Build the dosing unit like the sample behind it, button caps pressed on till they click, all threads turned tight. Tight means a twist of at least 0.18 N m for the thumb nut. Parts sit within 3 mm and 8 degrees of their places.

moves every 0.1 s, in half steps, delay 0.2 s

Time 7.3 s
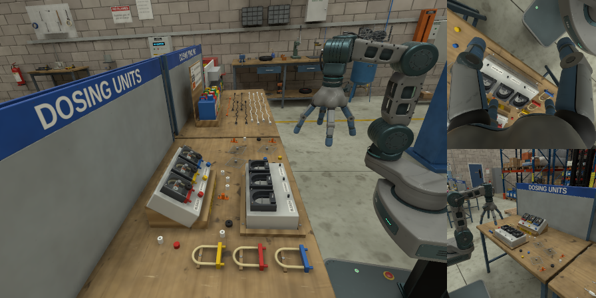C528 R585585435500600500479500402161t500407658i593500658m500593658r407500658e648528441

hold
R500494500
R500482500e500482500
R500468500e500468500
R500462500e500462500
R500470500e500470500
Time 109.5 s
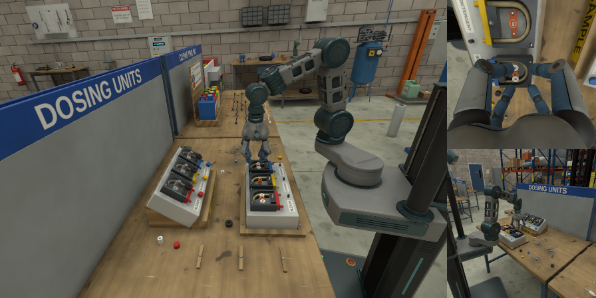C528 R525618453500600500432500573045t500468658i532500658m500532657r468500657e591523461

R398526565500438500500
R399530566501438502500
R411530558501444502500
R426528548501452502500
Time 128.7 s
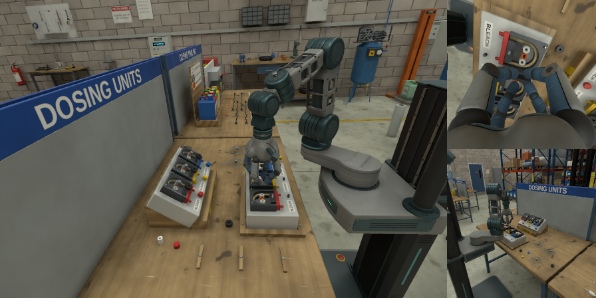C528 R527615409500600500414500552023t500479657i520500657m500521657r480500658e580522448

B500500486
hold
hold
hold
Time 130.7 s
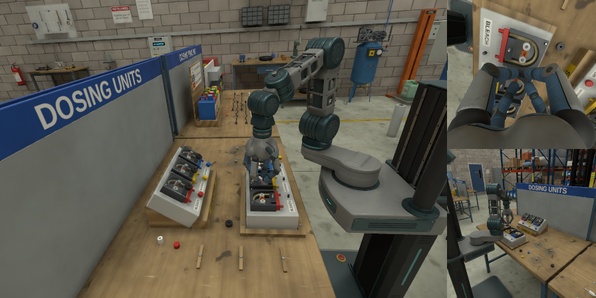C528 R526615412500600500416500554023t500479657i520500657m500521657r480500658e581522449

hold
hold
hold
hold
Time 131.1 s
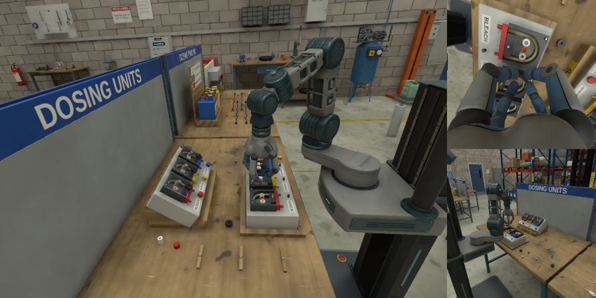C528 R526615413500600500416500555023t500479657i520500657m500521657r480500658e581522450

B500500504
B499500511
B499500516
B500500512
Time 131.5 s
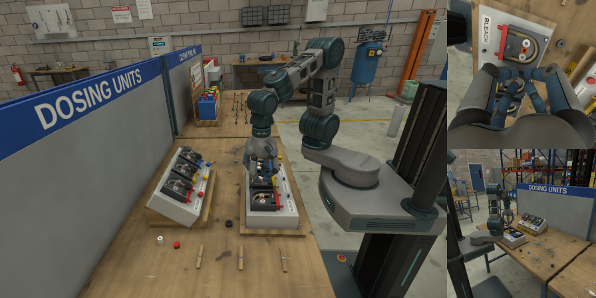C528 R526615412500600500416500554023t500479657i520500657m500521657r480500658e581522449

hold
hold
hold
hold
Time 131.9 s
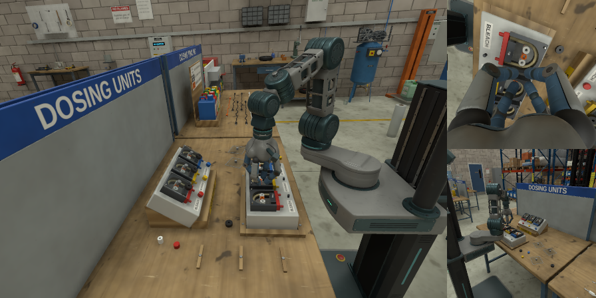C528 R527615409500600500414500551023t500479657i520500657m500521657r480500658e580522448

hold
B500500498
B500500491
B501500485
B501500486
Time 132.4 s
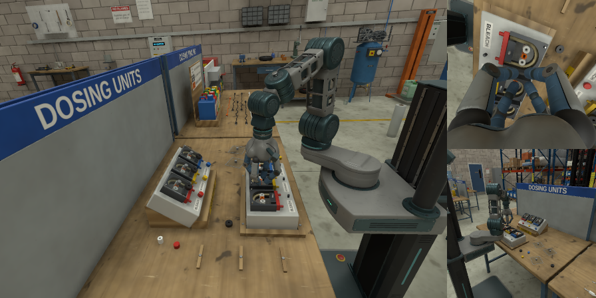C528 R527615409500600500414500552023t500479657i520500657m500521657r480500658e580522448

hold
hold
hold
hold
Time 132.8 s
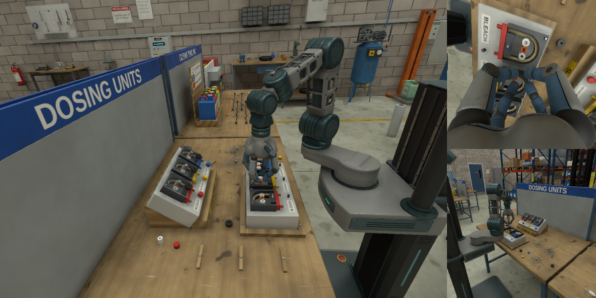C528 R526615413500600500416500554023t500479657i520500657m500521657r480500658e581522450

hold
B499500506
B499500514
B499500517
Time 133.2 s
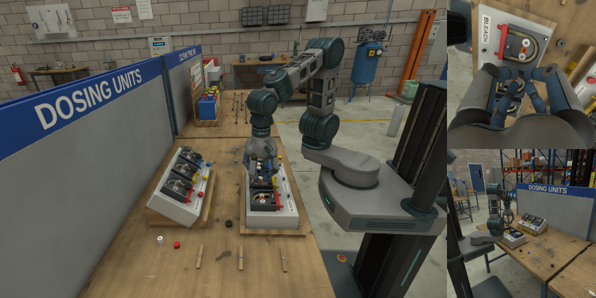C528 R526615413500600500416500554023t500479657i520500657m500521657r480500658e581522449

hold
hold
hold
hold
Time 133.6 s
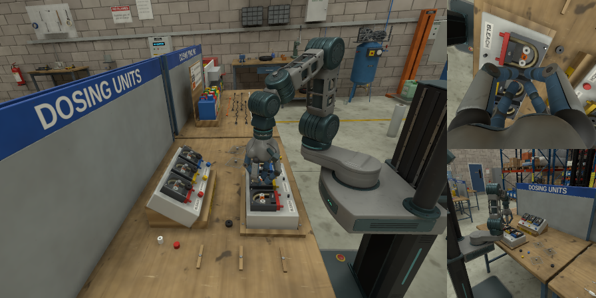C528 R527615409500600500414500551023t500479657i520500657m500521657r480500658e580522448

hold
B500500499
B500500492
B501500485
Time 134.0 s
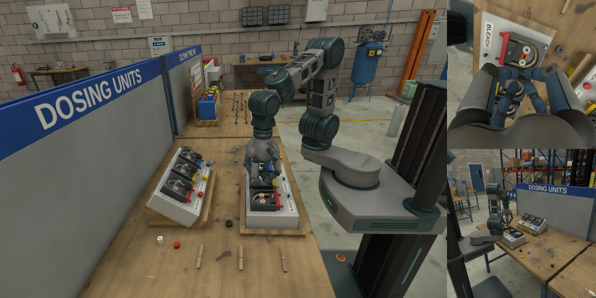C528 R527615409500600500414500551023t500479657i520500657m500521657r480500658e581522448

B501500485
hold
hold
hold
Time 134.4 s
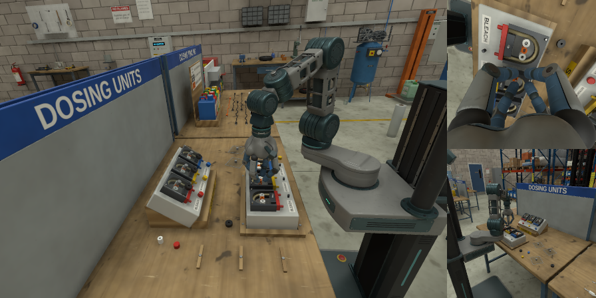C528 R526615413500600500416500554023t500479657i520500657m500521657r480500658e581522449

hold
hold
B500500506
B499500513
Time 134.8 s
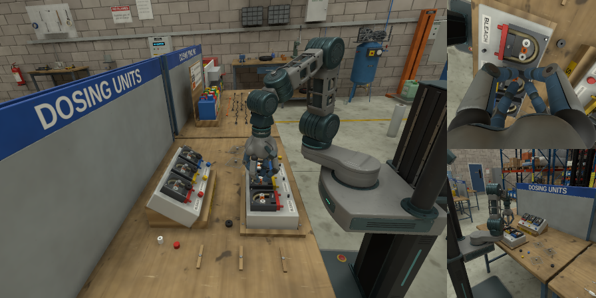C528 R526615412500600500416500554023t500479657i520500657m500521657r480500658e581522449

B499500516
B500500510
hold
hold
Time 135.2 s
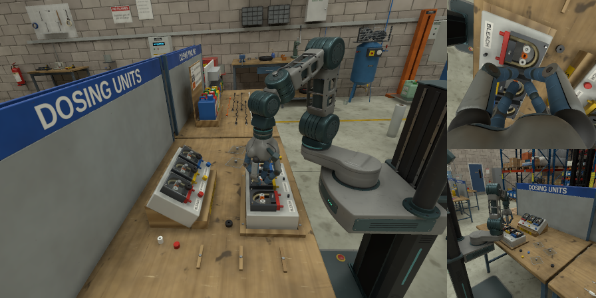C528 R527615409500600500414500551023t500479657i520500657m500521657r480500658e581522448

hold
hold
hold
B500500496
B501500489
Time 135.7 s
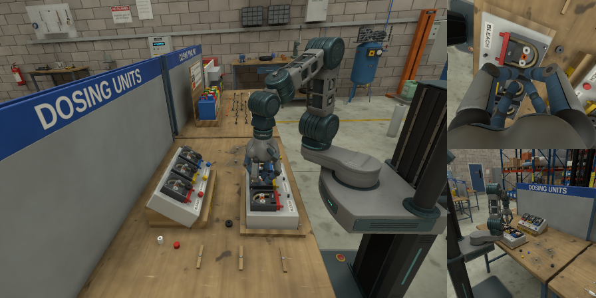C528 R527615409500600500414500551023t500479657i520500657m500521657r480500658e580522448

B501500484
B500500488
hold
hold
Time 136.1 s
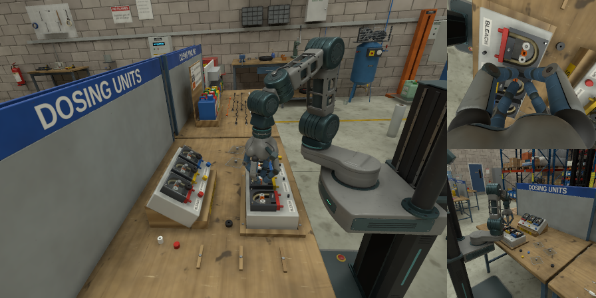C528 R526615412500600500416500554023t500479657i520500657m500521657r480500658e581522449

hold
hold
hold
B500500502
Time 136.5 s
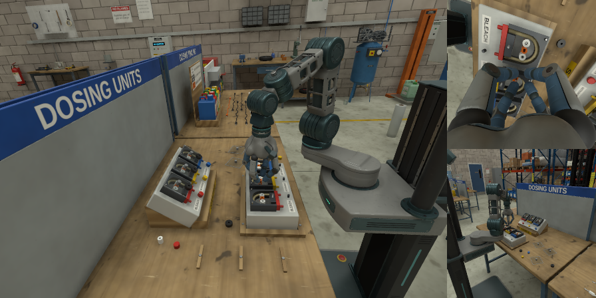C528 R526615412500600500416500554023t500479657i520500657m500521657r480500658e581522449

B500500509
B499500516
B499500515
hold
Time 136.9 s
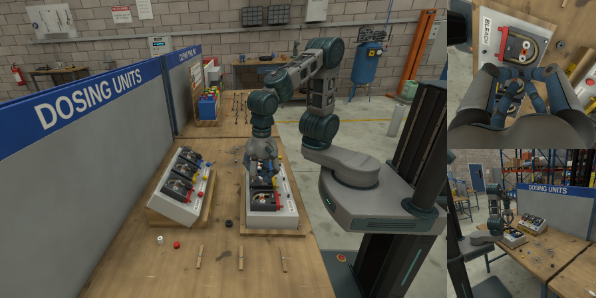C528 R526615411500600500415500553023t500479657i520500657m500521657r480500658e581522449

hold
hold
hold
hold
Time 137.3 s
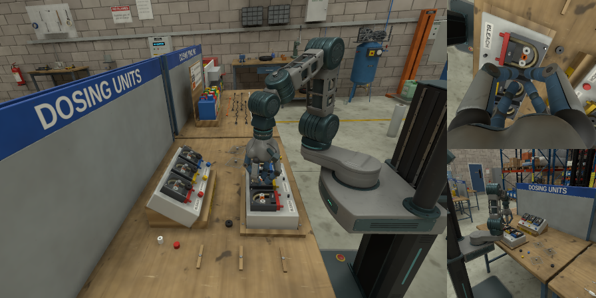C528 R527615409500600500414500551023t500479657i520500657m500521657r480500658e580522448

B500500494
B501500486
B501500483
hold
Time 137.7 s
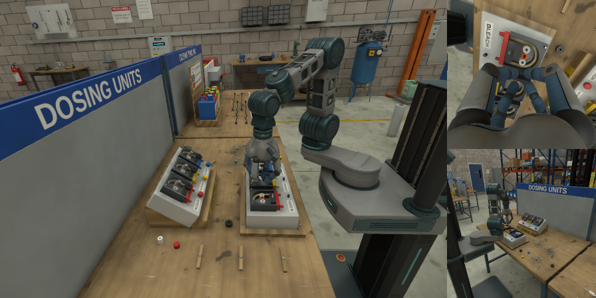C528 R527615410500600500415500552023t500479657i520500657m500521657r480500658e581522448

hold
hold
hold
hold
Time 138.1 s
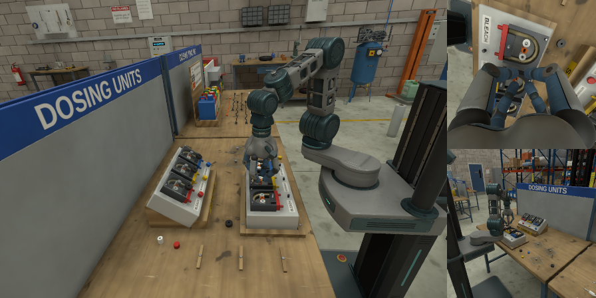C528 R526615412500600500416500554023t500479657i520500657m500521657r480500658e581522449

hold
B500500504
B499500512
B499500517
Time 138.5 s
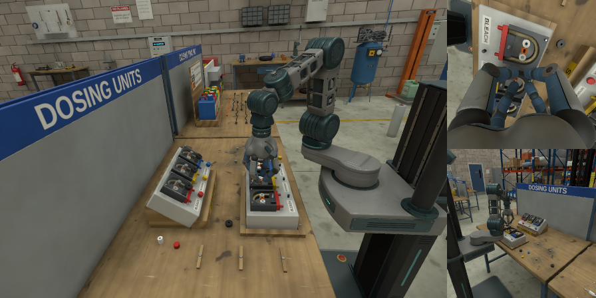C528 R526615412500600500416500554023t500479657i520500657m500521657r480500658e581522449

B500500512
hold
hold
hold
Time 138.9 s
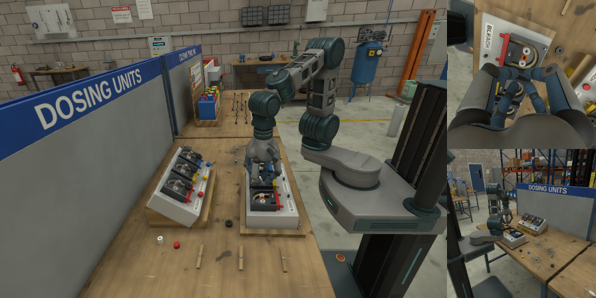C528 R527615408500600500414500551023t500479657i520500657m500521657r480500658e580522447

hold
hold
B500500498
B500500491
B501500484
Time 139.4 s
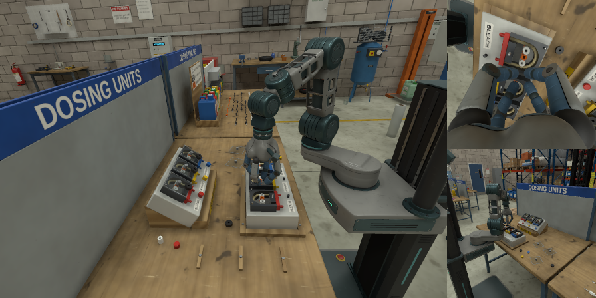C528 R527615409500600500414500551023t500479657i520500657m500521657r480500658e580522448

B501500485
hold
hold
hold
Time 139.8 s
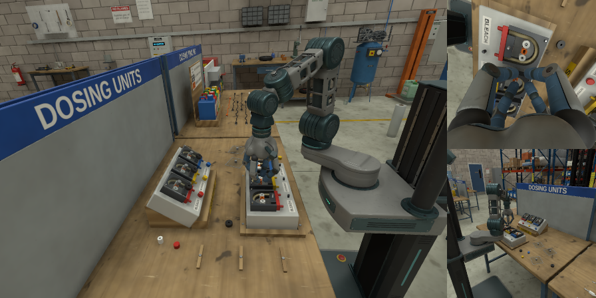C528 R526615412500600500416500554023t500479657i520500657m500521657r480500658e581522449

hold
hold
B500500507
B499500515
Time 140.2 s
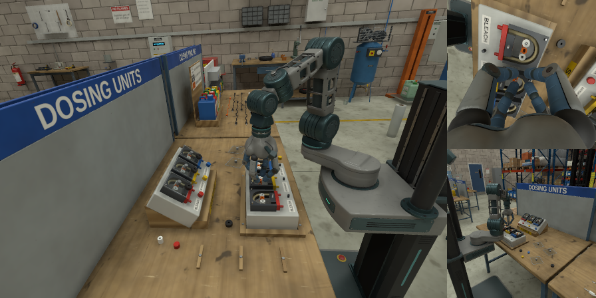C528 R526615412500600500416500554023t500479657i520500657m500521657r480500658e581522449

B499500516
hold
hold
hold
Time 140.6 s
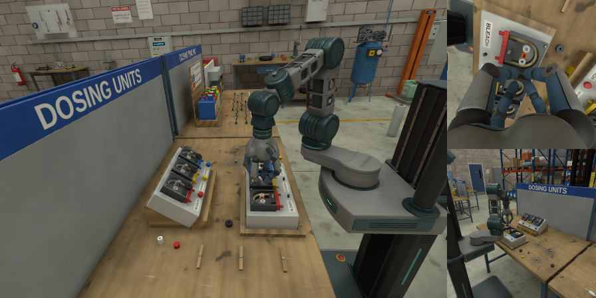C528 R527615409500600500414500551023t500479657i520500657m500521657r480500658e580522448

hold
hold
B500500495
B501500487
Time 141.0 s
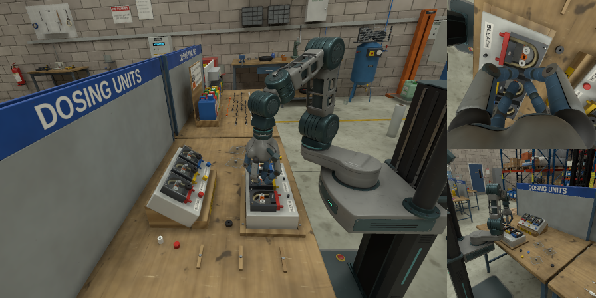C528 R527615409500600500414500551023t500479657i520500657m500521657r480500658e580522448

B501500484
B500500490
hold
hold
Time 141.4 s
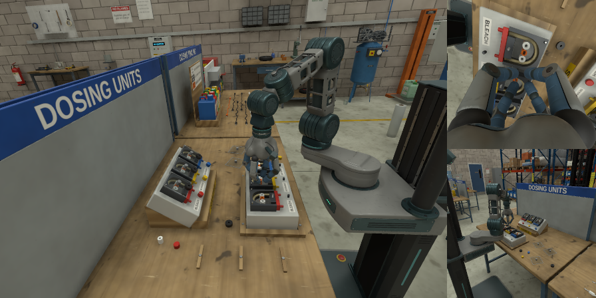C528 R526615412500600500416500554023t500479657i520500657m500521657r480500658e581522449

hold
hold
hold
B500500503
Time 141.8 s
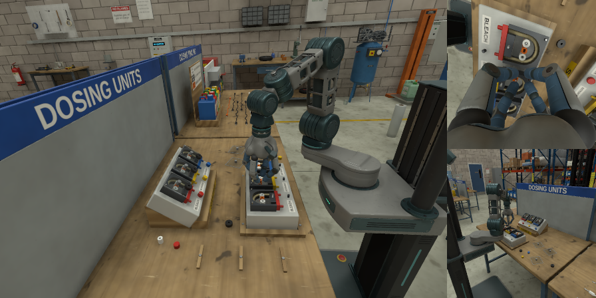C528 R526615412500600500416500554023t500479657i520500657m500521657r480500658e581522449

B499500511
B499500517
B500500513
hold
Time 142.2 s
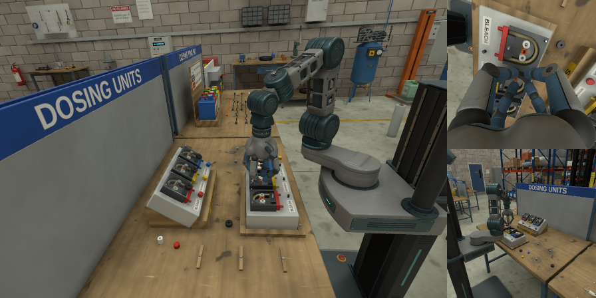C528 R526615411500600500415500553023t500479657i520500657m500521657r480500658e581522449

hold
hold
hold
hold
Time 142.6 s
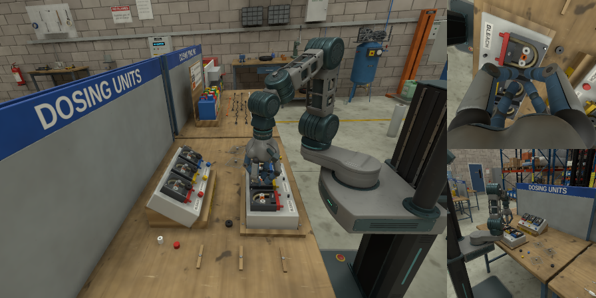C528 R527615409500600500414500551023t500479657i520500657m500521657r480500658e580522447

B500500499
B500500492
B501500485
B501500484
